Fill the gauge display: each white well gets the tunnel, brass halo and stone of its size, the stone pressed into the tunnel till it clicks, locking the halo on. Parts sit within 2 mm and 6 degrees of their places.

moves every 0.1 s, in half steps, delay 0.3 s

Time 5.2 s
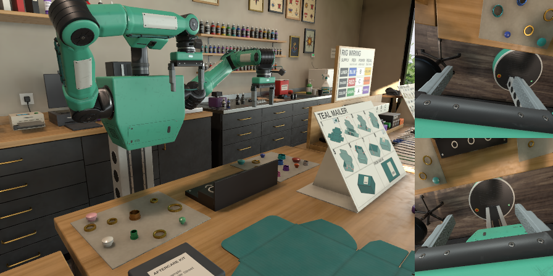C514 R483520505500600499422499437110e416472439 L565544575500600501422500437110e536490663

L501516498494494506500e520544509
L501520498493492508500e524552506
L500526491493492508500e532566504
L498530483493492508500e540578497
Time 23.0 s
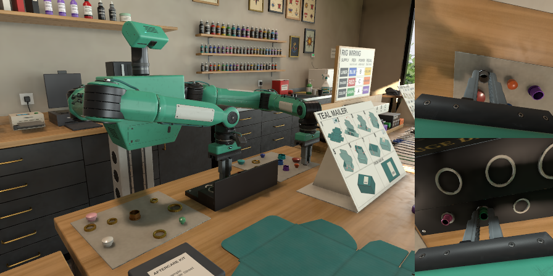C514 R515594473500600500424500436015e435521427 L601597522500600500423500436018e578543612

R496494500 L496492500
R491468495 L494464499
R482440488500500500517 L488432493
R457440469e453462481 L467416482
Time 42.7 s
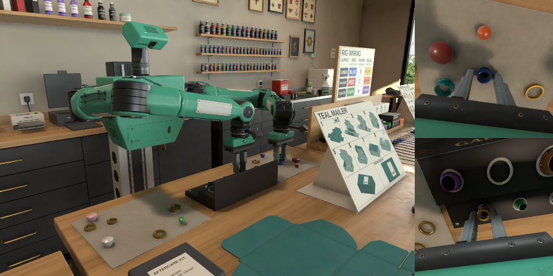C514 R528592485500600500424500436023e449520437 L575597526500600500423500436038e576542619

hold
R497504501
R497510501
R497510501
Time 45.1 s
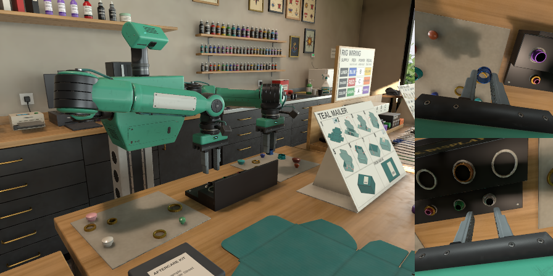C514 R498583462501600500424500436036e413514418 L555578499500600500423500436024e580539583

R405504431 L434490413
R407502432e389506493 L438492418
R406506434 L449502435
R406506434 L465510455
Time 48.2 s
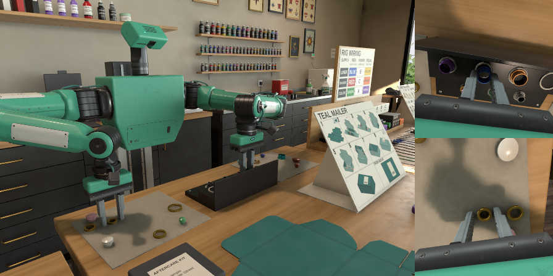C514 R437599416500600500424500436036e345526420 L532586467500600500423501436024e571543549

hold
hold
hold
L499498502
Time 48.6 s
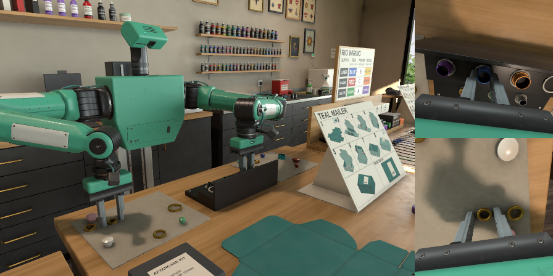C514 R437599416500600500424500436036e345526420 L533588467500600500423500436024e571544550

R499498502500500500481 L499500502500500500510
L499500502500500500509
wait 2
R503494504 L500492504
R509468509 L504466509
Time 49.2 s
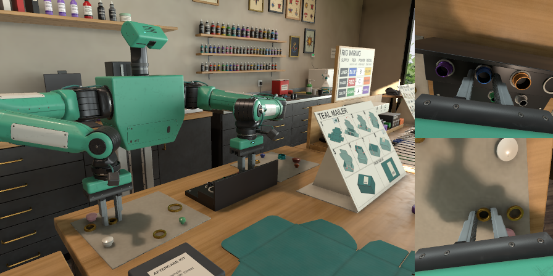C514 R437599415500600500423500436025e345526420 L532588466500600500423500436033e571544549

R521442516 L512442520500500500512
R545440534 L529442546
R568456554e574474477 L544462573
R585472566e594474475 L556484588
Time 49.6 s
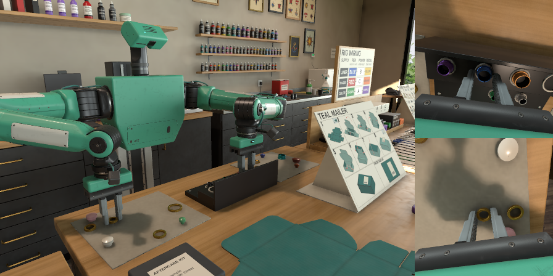C514 R438595416500600500423500436025e346524419 L533584467500600500423500436033e572541551

R589482566e599478478 L559500592
R587490567e604486482 L558506594
R585490566e605488488 L554508592
R587490567e605488492 L556510593
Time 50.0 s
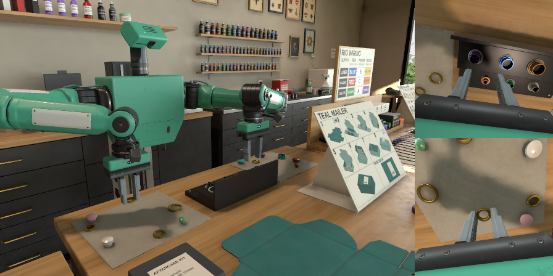C514 R453587427500600500424500436025e363519415 L542578482500600500423500436045e578540569

R587492567 L556510593
R587492567 L557510591
R586490564 L555510590500500500500
R586490564e607492518 L557510591e486490604
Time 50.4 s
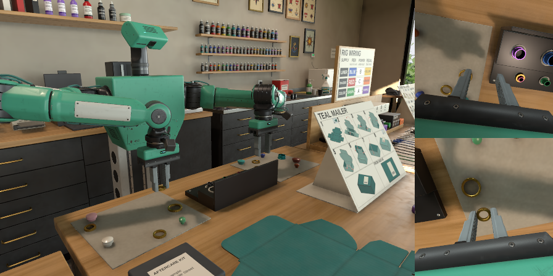C514 R471586441500600500423500436025e386516413 L554580501500600500423500436045e581540592

R583490565e604490523 L556508593e480486601
R585490566e601492529 L554508592
R584492563 L553510589
R582494562 L553516586
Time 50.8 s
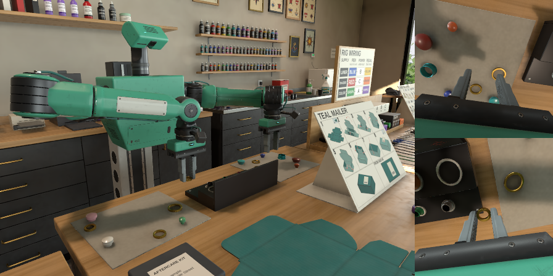C514 R490584454499600500423500436025e408515417 L566582521500600500423500436045e578538614

R575496558 L548520579
R559506546 L534528558
R540512531 L519530536
R520510513 L507520516
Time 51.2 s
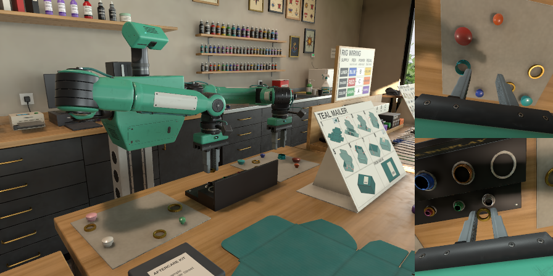C514 R508583468499600500423499436025e428515424 L578585539500600500423500436045e571537633

hold
hold
hold
hold
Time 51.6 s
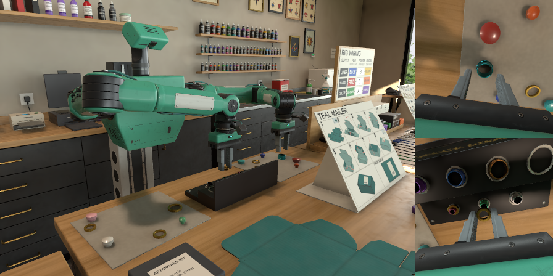C514 R515585473500600500423500436025e435516427 L582591546500600500423500436045e569537637

hold
R496498500 L497498498
R494498499 L495496497
hold
hold
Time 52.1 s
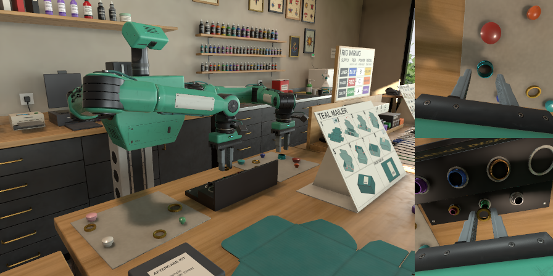C514 R515585474500600500424500436025e435516427 L582591546500600500423500436045e569537637

hold
R497514498 L497516501
R497528498 L497532501
R496530500 L498534499
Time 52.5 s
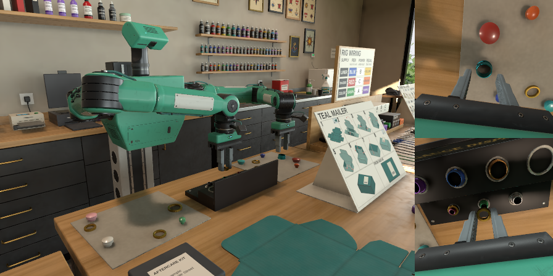C514 R515585473500600500424500436025e434516427 L582590545500600500423500436045e569537637

R497522501 L498522499
R497516501 L496510500
R497512501
R497506501
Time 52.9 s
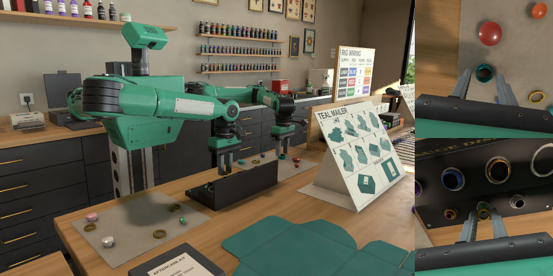C514 R515590473500600500424500436025e435519427 L582596545500600500423500436045e569538637

hold
hold
hold
R497504501
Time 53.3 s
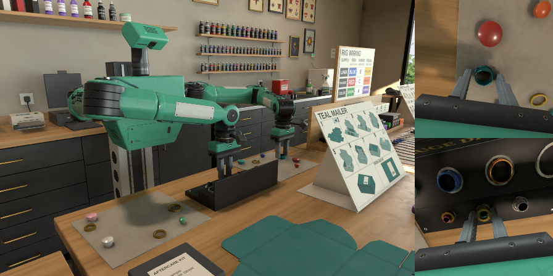C514 R515592473500600500424500436025e435520427 L582597545500600500423500436045e569538637

R497510501
R497512501
R498508499
R498504499
R497500501
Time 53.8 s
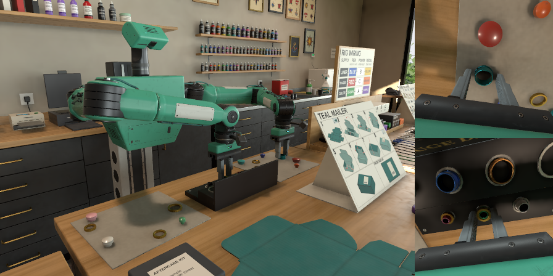C514 R515594473500600500424500436025e435521427 L582597545500600500423500436045e569538637

hold
R497498501500500500510 L497498501500500500478
R497498501500500500509
hold
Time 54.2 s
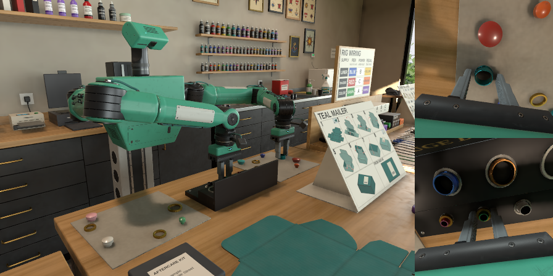C514 R515595473500600500424500436025e435522427 L582597545500600500423500436045e569538637

hold
R495480497 L494480494
R490448494e489466499 L487448486
R470434481500500500505 L472434464500500500490
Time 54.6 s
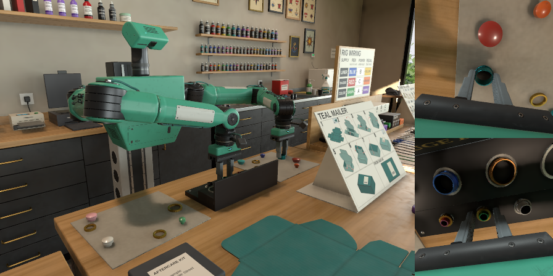C514 R515595473500600500424500436034e435522427 L582597545500600500423500436031e569538637

R440442460 L450444438e530496439
R418466441 L434462417e535506417
R409488433 L428474407e535510400
R406502434 L428484407
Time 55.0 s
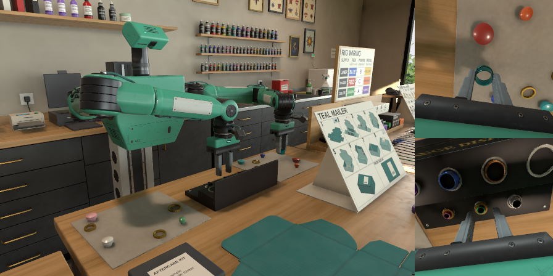C514 R511585470500600500424500436039e427515424 L578588540500600500423500436031e572537630

R407504437 L429484410
R407504437 L428484412
R405504436 L427484409
R408504435 L428484407e506502382
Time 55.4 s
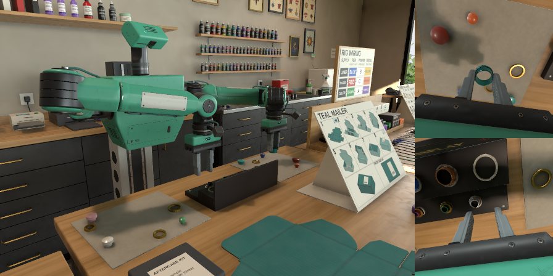C514 R490583455500600500424500436039e406514416 L562583519500600501423500436031e579539609

R408504435 L430484408e499498383
R407506437 L429484410e491496381
R407506437 L428486412e484500381
R408504435 L429484410e477496382
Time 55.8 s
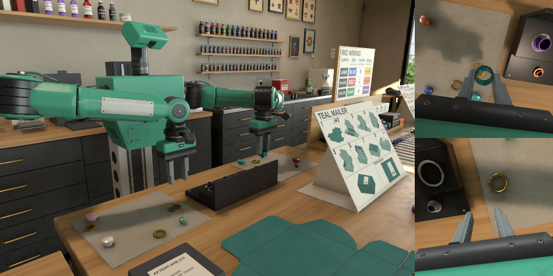C514 R471584441500600500424500435039e382516413 L548580499500600501423500436031e580540584

R408504435 L429484410e470494385
R409506438 L431484411e465492391
R409504438 L431484411e458492394
R411506437 L431486411e452492398
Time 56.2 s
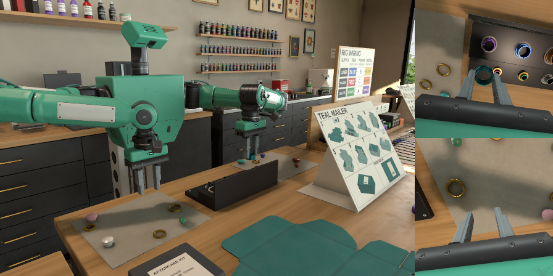C514 R454586428500600500424500436039e359520416 L535578482500600501423501436031e576539560

R413508438 L430484413e445490398
R425512449e441514529 L431488414e438488406
R444518464 L433494415
R469514478 L445502426
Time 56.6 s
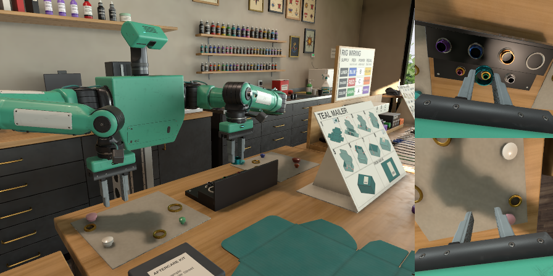C514 R433588413500600500424500436039e340524422 L518574461500600501423501436031e566536537

R486508492 L462520449
L481522473
L494514494
hold
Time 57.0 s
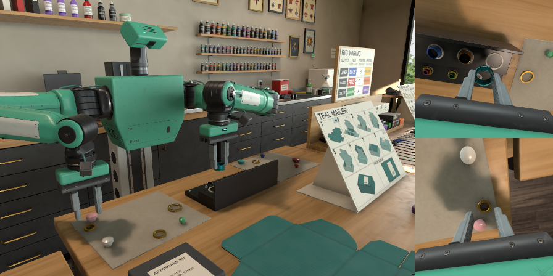C514 R425591407500600500424500436039e333525425 L507574446500600501423501436031e554536522

R501498503
hold
hold
hold
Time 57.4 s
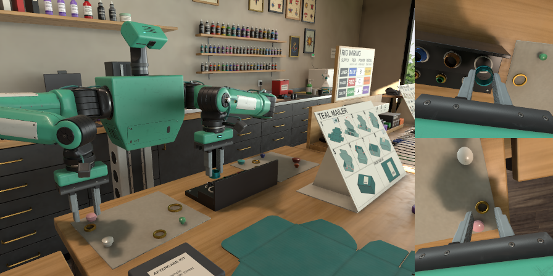C514 R425591407500600500424500436039e333525425 L506577444500600500423500436031e553537521

R503498506 L503498504
hold
L503498504
hold
hold
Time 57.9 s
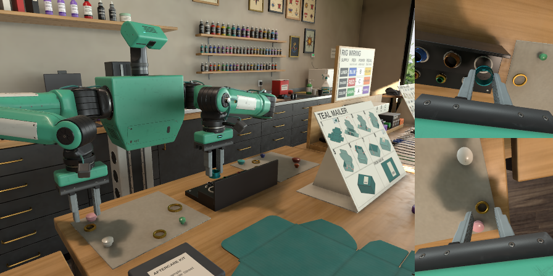C514 R425591407500600500424500436039e334525425 L506577444500600500423500436031e553537522

R501518503 L501516503
R503540504 L501536503
R501542503 L502540501
R501530503 L500530500
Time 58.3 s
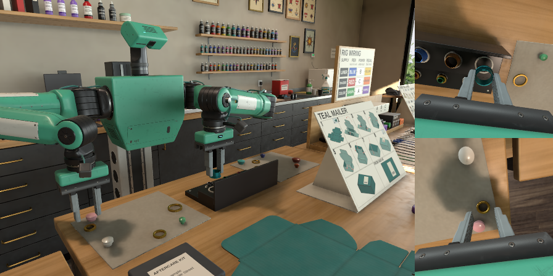C514 R425592408500600500424500436039e334526425 L506578444500600500423500436031e554538522

R500514504 L498522503
L500516504
L501510503
L501508503
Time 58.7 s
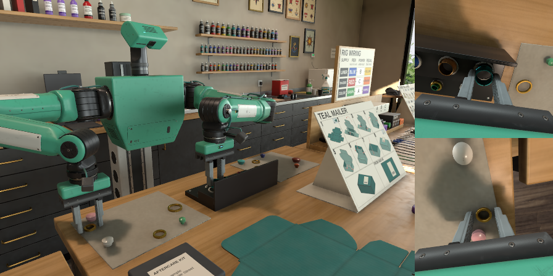C514 R425599408500600500423500436039e335528424 L506586444500600500423500436031e553542522

hold
hold
hold
L501500503
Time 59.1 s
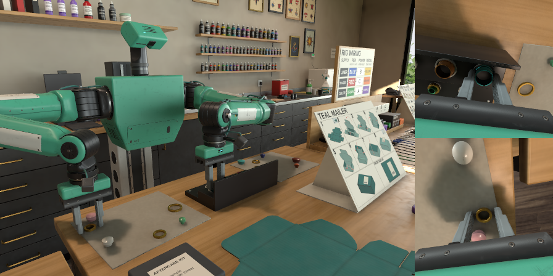C514 R425599408500600500423500436039e335528424 L506588444500600500423500436031e553543522

R499500502500500500481 L501500503500500500510
hold
hold
hold
R503494504 L501494503
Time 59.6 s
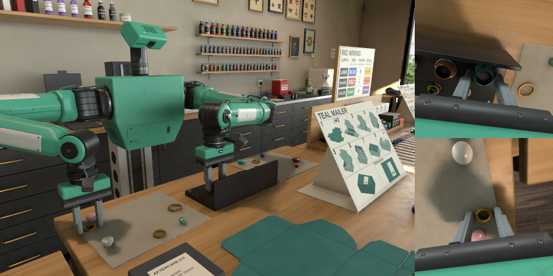C514 R425599408500600500423500436028e335528424 L506588444500600500423500436041e553543522

R508470507 L504466509e505478503
R519444515 L512440520498500499507
R543440533 L530438549
R568454551e561474472 L547460576
R582472559e578474468 L560484590
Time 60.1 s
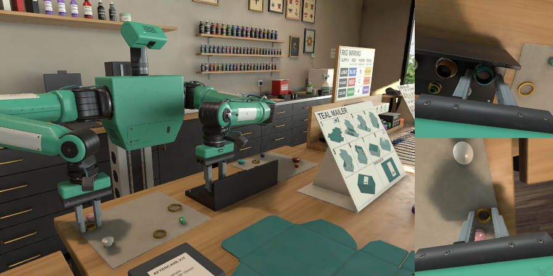C514 R427594409500600500423500436028e336526424 L507582445500600500423500436048e555539523

R587482562e586478468 L562500594
R585488561e589482472 L559506595502500501500
R584490563 L559506595
R584490563 L559508595
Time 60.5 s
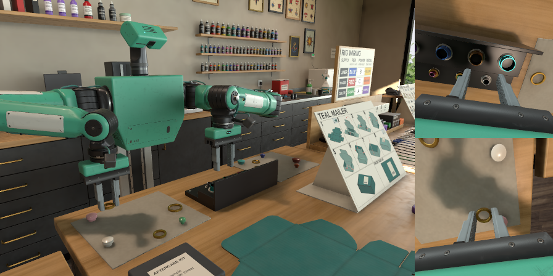C514 R440588418499600500423499436028e350521418 L517577460501600499423500436048e567538539

R586490564 L559510595e538502604
R587490562 L561510596
R584492563e606488495 L559508595
R584490563e603486500 L558508594
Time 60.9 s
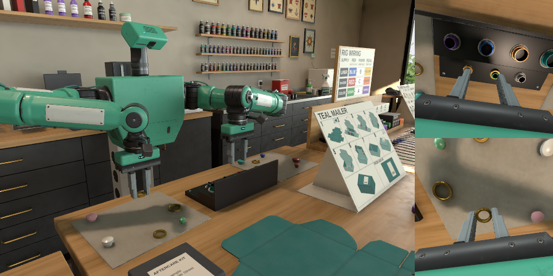C514 R458586431499600500423499436028e370518414 L529579479500600499423500436048e576540560

R585490561e605490506 L558510594
R585492561e602492511 L555522590
R583492560 L549532580
R582494559 L533540555
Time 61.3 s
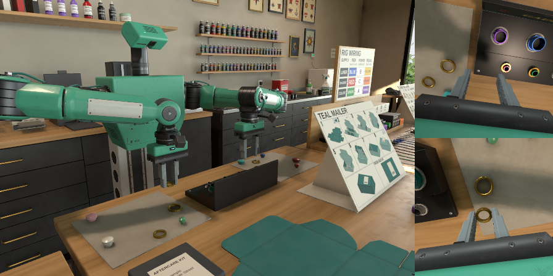C514 R479584446499600500423499436028e392515414 L543582501500600500423500436048e580540585

R576498556 L517538530
R559506542 L503524511
R537512528
R517508514 L496498500
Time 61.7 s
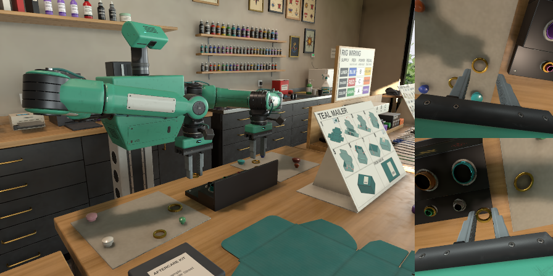C514 R495583457499600500424499436028e413515418 L551588513500600500423500436048e580542601

hold
R497498501
hold
hold
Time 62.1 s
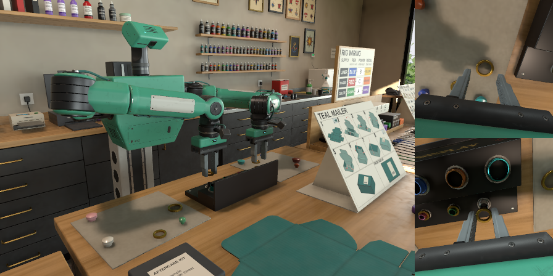C514 R502585462500600500423500436028e420516420 L551591514500600500423500436048e580543601

hold
R496498500 L497498498
R494498499
hold
L496498500
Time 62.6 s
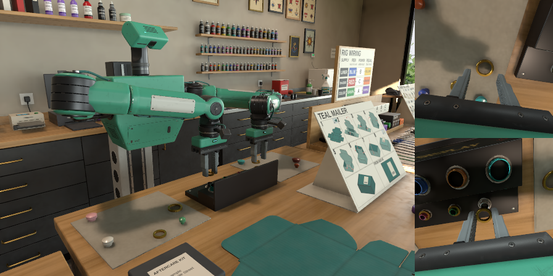C514 R502585462500600500424500436028e420516420 L551591514500600500423500436048e580543601

hold
hold
R498514499 L498520499
R499526497 L498540499
R499530497 L498542499
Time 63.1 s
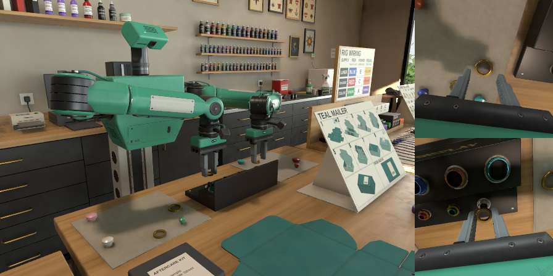C514 R502585462500600500424500436028e419516420 L551591513500600500423500436048e580543601

R498522499 L497530501
R497516501 L496516503
R497512501
hold
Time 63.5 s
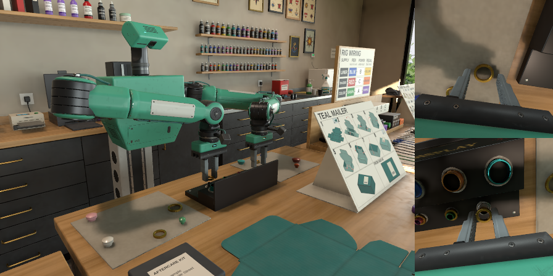C514 R502590461499600500423500436028e420519420 L551598513500600500423500436048e579546601

hold
R497498501
hold
hold
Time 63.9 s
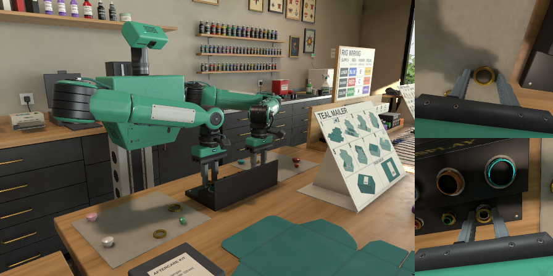C514 R502593461500600500423500436028e420520419 L551599513500600500423500436048e579546601

R497504501e502498501
R497510501
R497512501
R497508501
R497504501
hold
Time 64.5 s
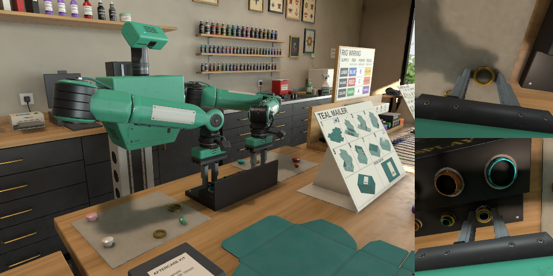C514 R502594461500600500424500436028e420520420 L551599513500600500423500436048e579546601

hold
R497498501500500500510 L498498499500500500481
R497498501500500500509
hold
hold
